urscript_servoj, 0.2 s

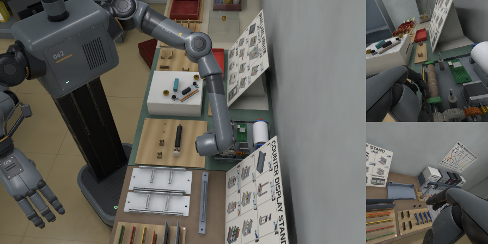R joints 34 71 0 122 69 -98 39, 539 -319 477, 0 0 -100, 100 0 0, 96, tips 17 -13 122, 29 106 123, 6 107 125, -18 107 121. L joints 67 41 -96 59 -101 94 12, 515 298 44, 19 29 -94, 86 -51 2, 0, tips 17 -35 107, 25 -56 108, 6 -44 69, -13 -40 61. Torso joints 731. Base. Camera 1017 -272 1125, -50 39 -77, 65 76 -5
servoj([0.5993, 1.2463, -0.0050, 2.1294, 1.2034, -1.7099, 0.6882]) # right
rq_move(0) # right
set_thumb([0.017, -0.013, 0.122]) # right
set_index([0.029, 0.106, 0.123]) # right
set_middle([0.006, 0.107, 0.125]) # right
set_ring([-0.018, 0.107, 0.121]) # right
servoj([1.1618, 0.7217, -1.6825, 1.0349, -1.7634, 1.6341, 0.2067]) # left
rq_move(255) # left
set_thumb([0.017, -0.035, 0.107]) # left
set_index([0.025, -0.056, 0.108]) # left
set_middle([0.006, -0.044, 0.069]) # left
set_ring([-0.013, -0.040, 0.061]) # left
set_torso([0.731])
set_base([0.000, 0.000, 0.0000])

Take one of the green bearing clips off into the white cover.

servoj([1.1678, 0.7307, -1.6809, 1.0476, -1.7609, 1.6408, 0.2087]) # left
set_thumb([0.019, -0.040, 0.105]) # left
set_index([0.025, -0.052, 0.105]) # left
set_middle([0.006, -0.044, 0.066]) # left
set_ring([-0.013, -0.040, 0.059]) # left
set_base([0.000, 0.000, -0.0004])
